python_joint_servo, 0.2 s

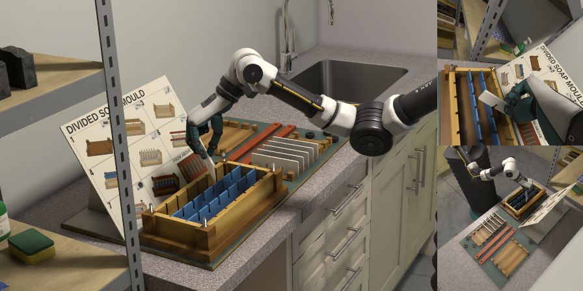R joints 36 31 87 37 -85 -9, 578 -412 173, 3 0 -100, 99 16 3, 0, tips 15 39 124, 24 53 125, 6 54 125, -10 43 56, -22 42 51. Torso joints 451. Base. Camera 595 1069 815, -3 -92 -39, -100 6 -6
arm.servo_j([0.636, 0.549, 1.522, 0.643, -1.492, -0.161])
arm.gripper.move(0.000)
arm.move_thumb(0.015, 0.039, 0.124)
arm.move_index(0.024, 0.053, 0.125)
arm.move_middle(0.006, 0.054, 0.125)
arm.move_ring(-0.010, 0.043, 0.056)
arm.move_little(-0.022, 0.042, 0.051)
torso.move(0.451)
base.move(0.000, 0.000, 0.000)

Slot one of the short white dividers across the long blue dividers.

arm.servo_j([0.693, 0.488, 1.466, 0.690, -1.528, -0.326])
arm.move_thumb(0.017, 0.055, 0.118)
arm.move_index(0.021, 0.045, 0.122)
arm.move_middle(0.006, 0.047, 0.121)
arm.move_little(-0.021, 0.041, 0.051)
